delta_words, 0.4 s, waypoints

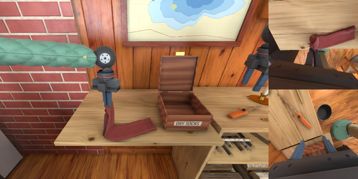R 507 223 440, 0 100 0, -15 0 -99, 59. L -122 312 420, -2 99 -16, 96 -2 -26, 5. Head -2 29. Camera 435, 0 49 87, 100 0 0

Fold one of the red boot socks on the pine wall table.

R right 0 L right 63 down 6 near 8 tipaway 1 ccw 16 tipleft 2 close 5
